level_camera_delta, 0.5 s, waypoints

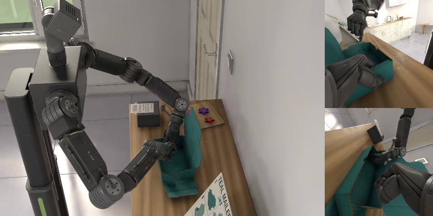R 9 1300 1353, 40 91 6, 6 -9 99, 0, tips 17 37 67, 15 41 105, 5 36 62, -9 33 55, -19 33 50. L -26 1370 1525, -49 86 -12, -6 10 99, 3, tips 14 -31 104, 17 -47 106, 3 -45 105, -10 -44 102, -23 -43 92. Base. Camera 1397, -1 60 80, 100 2 0

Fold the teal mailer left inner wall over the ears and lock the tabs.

R516503463489477492500t501500500i500501500m500500500r500500500l500500501 L497504501500500505497t504465480i499521490m501509496r501505498l500500499 B500500500
